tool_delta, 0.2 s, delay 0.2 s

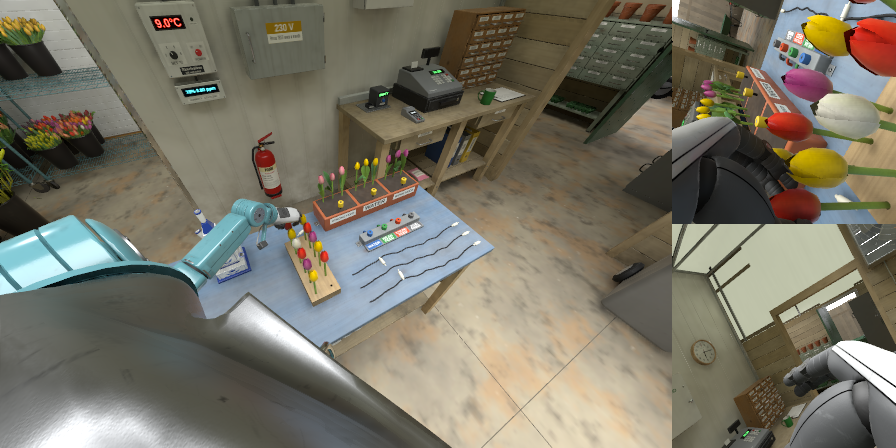R 361 -77 179, -33 22 92, 88 -28 38, 96, tips 15 -12 123, 21 106 124, 4 106 125. L -173 608 532, -21 89 40, -88 0 -47, 28, tips 15 -25 124, 21 -68 125, 4 -69 125. Base. Head 34 49. Camera 777, 0 75 66, 100 0 0

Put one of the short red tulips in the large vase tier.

R500500500 L500500500500500500488t500495500i500506500m500506500 B500500500
